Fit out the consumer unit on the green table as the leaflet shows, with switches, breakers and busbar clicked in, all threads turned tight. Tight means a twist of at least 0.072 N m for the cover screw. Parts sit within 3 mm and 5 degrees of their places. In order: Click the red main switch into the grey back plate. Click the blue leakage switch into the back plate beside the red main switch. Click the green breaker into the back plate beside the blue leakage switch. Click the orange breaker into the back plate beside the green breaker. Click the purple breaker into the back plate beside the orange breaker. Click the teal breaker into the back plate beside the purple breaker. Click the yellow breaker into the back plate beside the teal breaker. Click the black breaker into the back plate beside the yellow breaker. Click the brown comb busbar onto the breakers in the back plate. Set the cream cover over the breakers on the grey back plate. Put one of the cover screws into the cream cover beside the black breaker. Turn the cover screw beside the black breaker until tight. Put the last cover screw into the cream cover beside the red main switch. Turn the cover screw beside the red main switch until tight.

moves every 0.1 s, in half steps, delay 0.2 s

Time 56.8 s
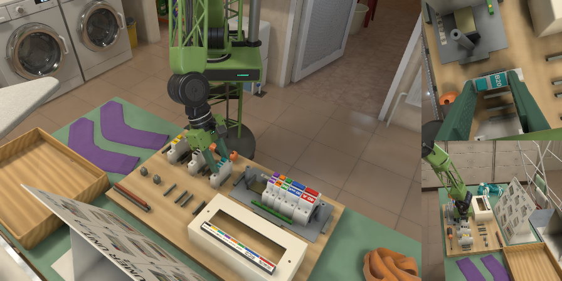C541 R504663403533591475439500420044e489508482

R500418500
R501408498
R505408499
R515422495
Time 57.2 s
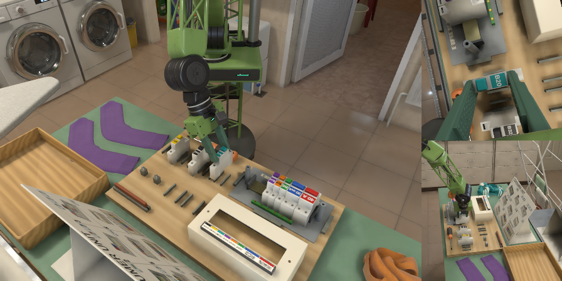C541 R504647403533591475439500420044e490500492

R535452484
R561476472
R581494462
R589500460
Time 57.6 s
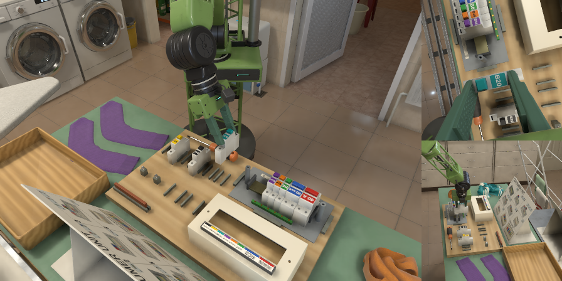C541 R512635400533591475439500420044e495496498

R583516463
R568534469
R544562477
R524578487
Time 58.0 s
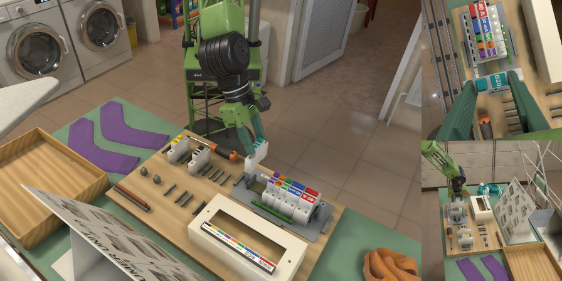C541 R528637393533591475439500420044e502499493

R511570493
R505548496
R503524499
R500508500
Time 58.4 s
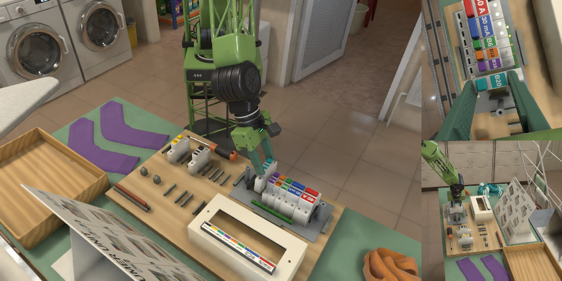C541 R533652390534591475439500420044e507507483

hold
hold
R503512499500502500500
R507522500
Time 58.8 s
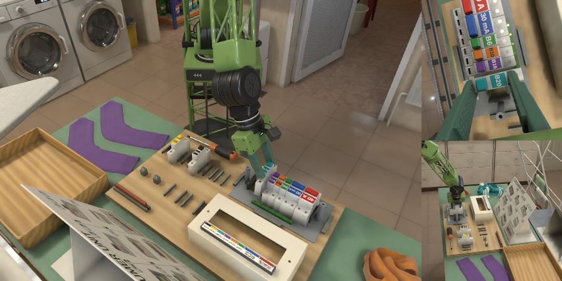C541 R533654390533591475439500420044e507509481

R505528499502502501500
R503524499
R501522498
R500520500
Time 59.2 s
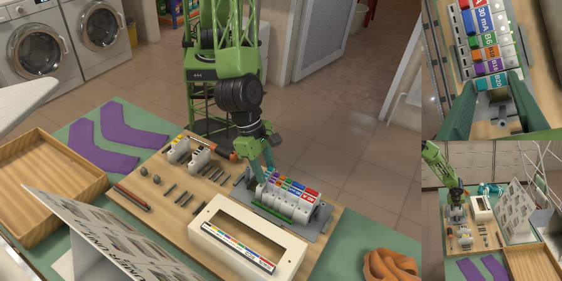C541 R534660389533591475438501421044e508512477

R499518502
R499522502
hold
R500520500
R500510500
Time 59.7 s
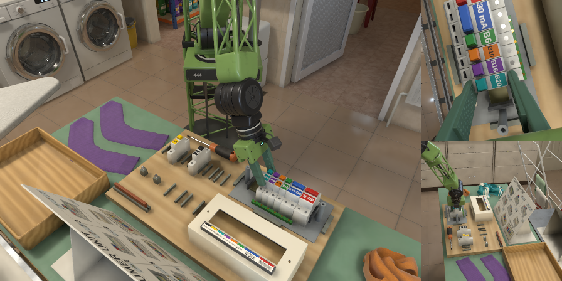C541 R534661389533591474438500421044e508513476

R499500502
R499496502
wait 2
R500498500500500500500
hold
